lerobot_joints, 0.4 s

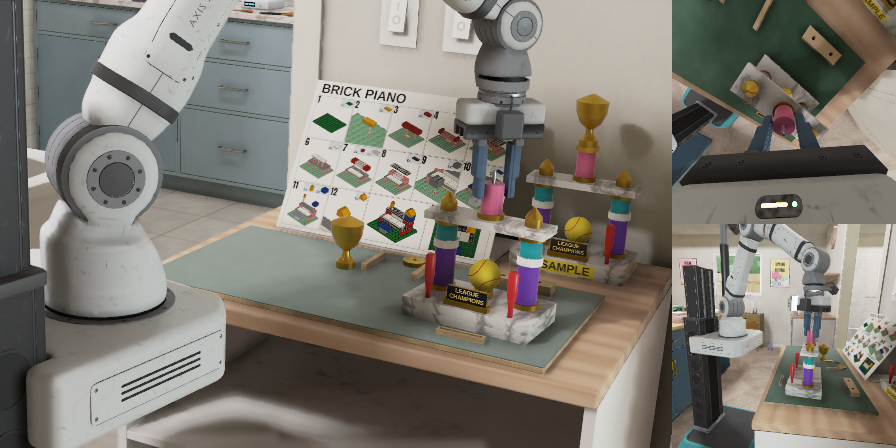R joints 30 26 99 0 54 101, 526 -263 194, 1 0 -100, 76 -65 1, 33. Torso joints 485. Base. Camera -814 -917 568, 79 54 -28, 57 -82 5
{"j1.pos": 29.6, "j2.pos": 25.9, "j3.pos": 99.2, "j4.pos": 0.3, "j5.pos": 54.5, "j6.pos": 101.1, "grip.pos": 30, "t1.pos": 485.5, "forward.pos": 0.0, "left.pos": 0.0, "turn_left.pos": 0.0}

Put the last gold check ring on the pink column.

{"j1.pos": 29.6, "j2.pos": 25.7, "j3.pos": 99.0, "j4.pos": 0.3, "j5.pos": 54.9, "j6.pos": 101.1, "grip.pos": 36, "t1.pos": 485.5, "forward.pos": 0.1, "left.pos": 0.0, "turn_left.pos": 0.0}
